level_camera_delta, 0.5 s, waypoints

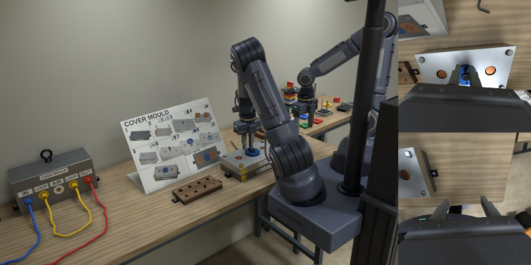R 413 598 1316, 0 100 0, 83 0 55, 77. L 162 645 1258, 0 100 0, 92 0 39, 20. Base. Camera 732, -3 41 91, 100 7 0

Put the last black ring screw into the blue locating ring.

R500500500500500500500 L502500502500500500501 B500500500
